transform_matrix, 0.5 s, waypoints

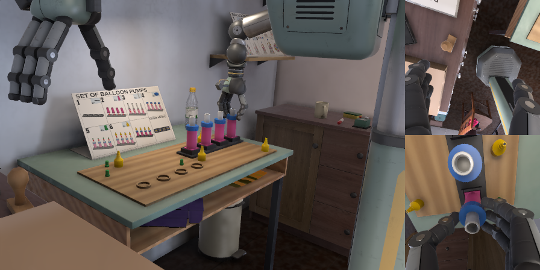R 447 -534 116, 0 -1 -100, 96 -27 0, 38, tips 0 -29 145, 23 22 146, 0 27 147, -23 21 146. L 333 353 323, 0 0 -100, 0 -100 0, 126, tips 0 76 145, 23 -74 147, 0 -74 147, -23 -74 147. Base. Camera -74 724 398, 44 -86 -26, -88 -47 5
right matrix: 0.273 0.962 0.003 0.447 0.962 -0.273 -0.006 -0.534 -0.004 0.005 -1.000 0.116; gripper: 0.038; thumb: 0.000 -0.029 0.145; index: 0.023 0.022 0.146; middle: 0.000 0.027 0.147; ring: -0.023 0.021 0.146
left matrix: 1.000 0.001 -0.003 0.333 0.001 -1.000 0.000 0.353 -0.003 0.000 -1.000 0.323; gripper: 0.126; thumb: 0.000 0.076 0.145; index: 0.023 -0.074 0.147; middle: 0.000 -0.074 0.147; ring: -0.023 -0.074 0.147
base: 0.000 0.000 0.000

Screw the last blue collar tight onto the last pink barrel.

right matrix: 0.862 0.508 -0.003 0.447 0.508 -0.862 -0.006 -0.533 -0.006 0.003 -1.000 0.115; gripper: 0.040; thumb: 0.000 -0.030 0.145; index: 0.023 0.023 0.145; middle: 0.000 0.028 0.147; ring: -0.023 0.022 0.145
left matrix: 1.000 0.001 -0.002 0.333 0.001 -1.000 0.000 0.353 -0.002 0.000 -1.000 0.323
